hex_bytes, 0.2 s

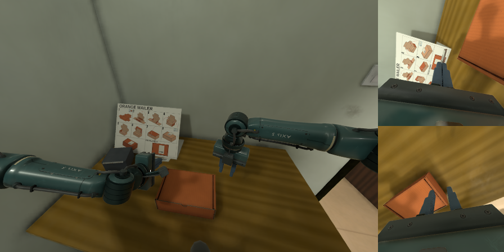R 145 405 322, 1 100 -1, 87 -1 -49, 30. L -124 395 359, 23 49 84, -3 87 -50, 0. Base. Head 4 32. Camera 569, 0 53 85, 100 0 0

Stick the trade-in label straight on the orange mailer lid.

800800800800800800BAAA638667D37FB85B834FF8800800800800800
